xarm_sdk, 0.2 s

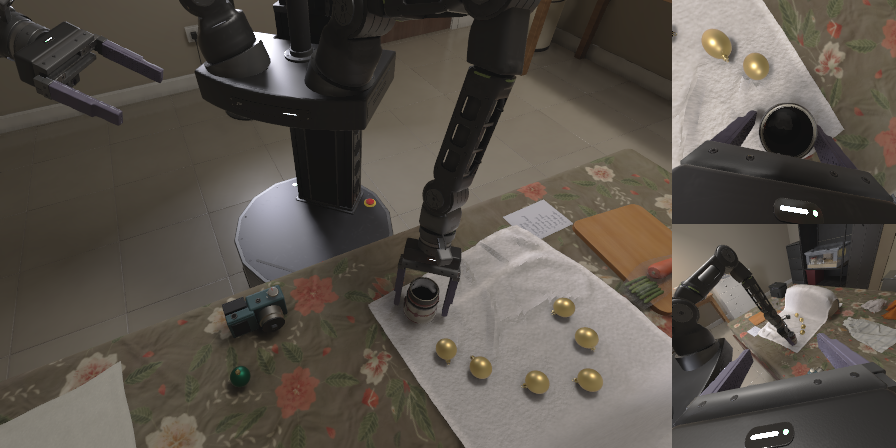R 475 -45 485, -14 90 -42, 99 13 -4, 110. L 408 453 35, 34 2 -94, 8 -100 0, 92. Camera 897 462 798, -62 -26 -74, -36 93 -3
right.set_servo_cartesian([475.5, -44.6, 485.4, -174.8, -65.4, 93.0])
right.set_gripper_position(850)
left.set_servo_cartesian([408.2, 452.8, 35.0, 179.9, -20.1, 4.4])
left.set_gripper_position(713)

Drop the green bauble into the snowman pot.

right.set_servo_cartesian([475.5, -44.5, 485.3, -174.9, -65.4, 93.1])
left.set_servo_cartesian([407.0, 452.8, 42.0, 179.9, -20.1, 4.4])
